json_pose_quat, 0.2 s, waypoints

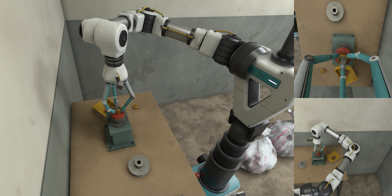R 538 -217 170, 0 0 -100, 82 -57 0, 23, tips 0 -19 198, 15 9 198, -15 9 199. Camera 665 283 648, -35 -69 -63, -91 41 6
{"arm": {"position": [0.538, -0.217, 0.170], "rotation": [0.001, 0.885, 0.466, -0.001], "gripper": 0.023, "thumb": [0.000, -0.019, 0.198], "index": [0.015, 0.009, 0.198], "middle": [-0.015, 0.009, 0.199]}}

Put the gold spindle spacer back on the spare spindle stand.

{"arm": {"position": [0.538, -0.217, 0.168], "gripper": 0.009, "thumb": [0.000, -0.008, 0.195], "index": [0.000, 0.001, 0.192], "middle": [-0.001, 0.000, 0.194]}}
